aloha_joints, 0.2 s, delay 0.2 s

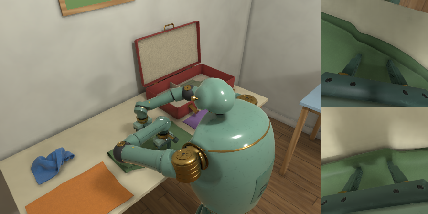R joints 100 -2 -114 51 -100 85 34, 596 -9 22, 0 0 -100, -13 -99 0, 65. L joints 87 17 -94 107 108 -105 117, 410 19 23, 0 1 -100, 13 99 1, 65. Torso joints 256. Base. Camera -271 747 1037, 56 -60 -57, -75 -67 -4
[1.526, 0.295, -1.646, 1.869, 1.880, -1.824, 2.039, 0.60, 1.750, -0.035, -1.983, 0.895, -1.750, 1.477, 0.593, 0.59, 0.256, 0.000, 0.000, 0.000]

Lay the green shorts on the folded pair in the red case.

[1.514, 0.293, -1.650, 1.861, 1.863, -1.816, 2.031, 0.59, 1.735, -0.043, -1.985, 0.877, -1.752, 1.468, 0.591, 0.59, 0.256, 0.000, 0.000, 0.000]
